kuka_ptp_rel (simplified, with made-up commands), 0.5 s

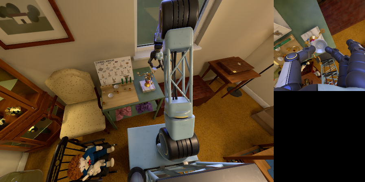R joints -2 38 -13 92 9 51 99, 773 -90 1074, -1 -1 -100, -39 -92 1, 30, tips 0 -25 176, 30 95 176, 0 29 178, -30 101 175. Torso joints 599. Base. Head -7 54. Camera 12 194 1741, 58 -7 -81, -13 -99 0

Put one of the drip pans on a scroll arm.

PTP_REL {A1 1.16, A2 2.46, A3 0.13, A4 -1.80, A5 0.56, A6 -0.62, A7 -1.15}
GRIP(15.2)
